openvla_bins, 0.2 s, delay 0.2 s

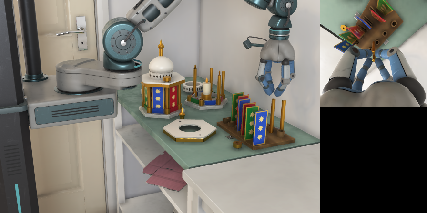R 357 -54 1328, 1 95 33, 96 -10 27, 17, tips 0 -18 157, 18 0 157, 0 18 157, -18 0 157. Base. Camera 1304, -1 -95 -33

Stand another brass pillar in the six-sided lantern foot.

128 132 129 128 128 128 28 128 128 128 128 128 128 128 128 128 128 128 128 128 128 128
